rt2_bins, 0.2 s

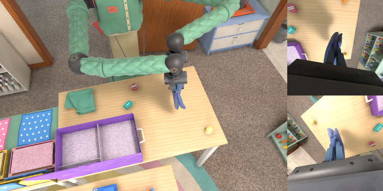R 821 220 1137, 4 13 -99, -25 -96 -13, 8. L 690 260 1137, 3 13 -99, 25 96 13, 8. Base. Camera 1376 -22 2048, -52 6 -85, 19 98 -5

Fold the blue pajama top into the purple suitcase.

0 138 95 131 131 128 106 242 143 106 131 131 126 106 246 128 128 128
